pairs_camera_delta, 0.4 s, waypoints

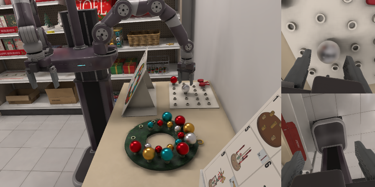R -427 -38 918, 8 88 46, -99 3 11, 94. L 273 -69 1236, 7 89 46, 85 19 -50, 61. Base. Camera 616, -8 -88 -46

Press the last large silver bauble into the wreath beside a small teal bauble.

R: position x=+0 y=+0 z=+0 rotation rx=+0.0 ry=+0.0 rz=-0.1 | L: position x=+1 y=+6 z=+3 | base forward=+0 left=+0 turn_left=+0.0
